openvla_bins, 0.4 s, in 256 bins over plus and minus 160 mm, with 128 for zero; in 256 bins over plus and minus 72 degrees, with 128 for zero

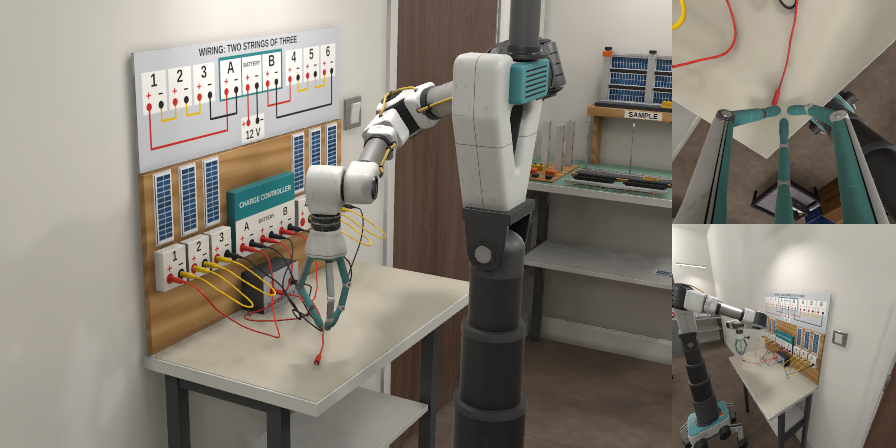R -20 203 2003, 0 96 27, 94 9 -32, 12, tips 0 -12 200, 11 6 199, -11 6 199. Base. Camera 1631, 0 -96 -27

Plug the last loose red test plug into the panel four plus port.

128 133 128 128 126 128 19 128 128 128 128 128 128 128 128 128 128 128 128
